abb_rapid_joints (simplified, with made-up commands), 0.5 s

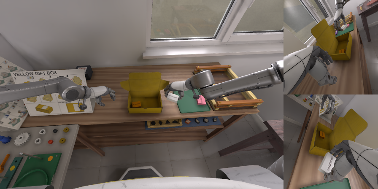R joints 78 71 -120 114 23 -8 49, 566 -246 109, 8 -4 -100, 49 87 0, 65, tips 12 11 134, 25 92 136, 6 92 135, -12 91 131. L joints 56 69 -78 106 -98 23 172, 542 167 133, 8 -11 -99, -57 81 -14, 49, tips 13 -18 134, 25 -83 135, 7 -83 135, -11 -84 131. Torso joints 804. Base. Camera 132 -6 697, 62 -5 -78, -8 -100 0
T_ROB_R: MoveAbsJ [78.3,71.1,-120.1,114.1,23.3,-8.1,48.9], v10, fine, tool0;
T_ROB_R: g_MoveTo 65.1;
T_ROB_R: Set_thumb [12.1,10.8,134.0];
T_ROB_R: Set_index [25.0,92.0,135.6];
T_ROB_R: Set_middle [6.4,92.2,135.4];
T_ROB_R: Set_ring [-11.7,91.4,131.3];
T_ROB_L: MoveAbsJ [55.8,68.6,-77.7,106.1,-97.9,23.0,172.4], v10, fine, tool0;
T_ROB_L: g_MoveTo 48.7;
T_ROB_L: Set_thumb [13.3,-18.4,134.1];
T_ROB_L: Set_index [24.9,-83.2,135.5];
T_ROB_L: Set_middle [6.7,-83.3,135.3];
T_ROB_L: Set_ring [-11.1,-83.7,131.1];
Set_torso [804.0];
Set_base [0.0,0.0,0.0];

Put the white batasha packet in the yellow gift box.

T_ROB_R: MoveAbsJ [88.0,57.2,-129.1,111.7,24.7,0.3,43.0], v200, fine, tool0;
T_ROB_R: g_MoveTo 50.4;
T_ROB_R: Set_thumb [10.6,23.8,133.0];
T_ROB_R: Set_index [24.9,86.1,135.6];
T_ROB_R: Set_middle [6.2,89.0,134.5];
T_ROB_R: Set_ring [-11.5,88.6,131.1];
T_ROB_L: Set_thumb [13.4,-18.9,134.0];
T_ROB_L: Set_ring [-11.1,-83.1,131.1];
